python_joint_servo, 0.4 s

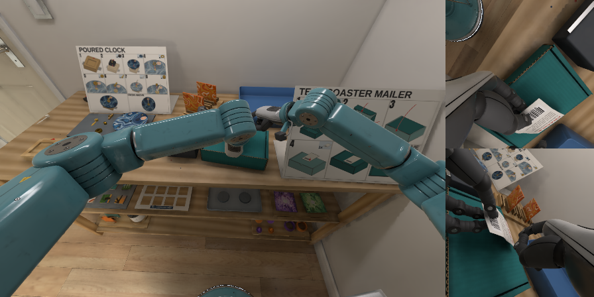R joints 61 48 -47 111 47 -65 26, 587 -202 108, 19 5 -98, 90 40 19, 0, tips 32 78 94, 29 110 121, 5 41 64. L joints 87 -2 -82 86 46 -83 -113, 569 -113 123, 88 -32 -35, 33 -10 94, 0, tips 15 -39 124, 21 -51 125, 4 -53 125. Torso joints 232. Base. Camera 179 -12 485, 68 -10 -73, -14 -99 0
right.servo_j([1.066, 0.843, -0.827, 1.931, 0.815, -1.131, 0.458])
right.gripper.move(0.000)
right.move_thumb(0.032, 0.078, 0.094)
right.move_index(0.029, 0.110, 0.121)
right.move_middle(0.005, 0.041, 0.064)
left.servo_j([1.526, -0.038, -1.436, 1.501, 0.804, -1.444, -1.972])
left.gripper.move(0.000)
left.move_thumb(0.015, -0.039, 0.124)
left.move_index(0.021, -0.051, 0.125)
left.move_middle(0.004, -0.053, 0.125)
torso.move(0.232)
base.move(0.000, 0.000, 0.000)

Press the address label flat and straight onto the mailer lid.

right.servo_j([1.056, 0.828, -0.837, 1.924, 0.791, -1.122, 0.466])
left.servo_j([1.596, -0.098, -1.494, 1.317, 1.056, -1.427, -2.060])
left.move_thumb(0.015, -0.043, 0.123)
left.move_index(0.020, -0.049, 0.124)
left.move_middle(0.004, -0.051, 0.124)
